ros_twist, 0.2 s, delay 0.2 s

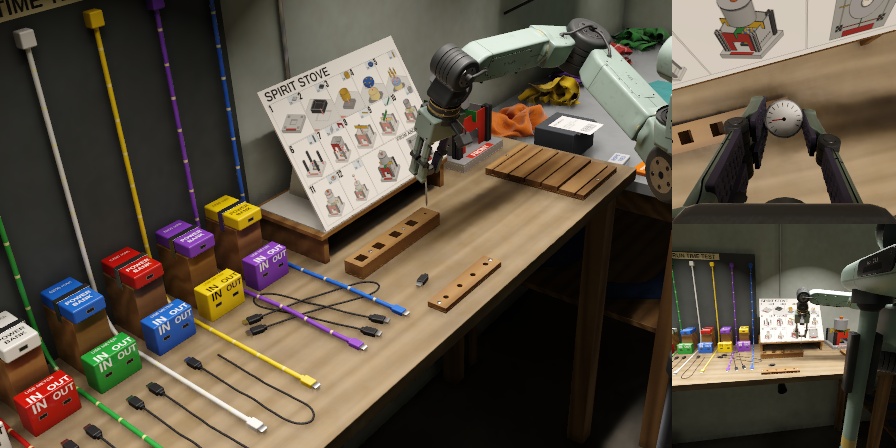R 646 253 998, 34 -2 -94, -8 -100 0, 34. Base. Camera -417 1284 1703, 70 -52 -49, -63 -78 -8

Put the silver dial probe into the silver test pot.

twist: {linear: {x: 0.099, y: -0.189, z: 0.142}, angular: {x: 0.00, y: 0.00, z: 0.00}}
gripper: {position: 0.026}
cmd_vel: {linear: {x: 0.000, y: 0.000}, angular: {z: 0.00}}
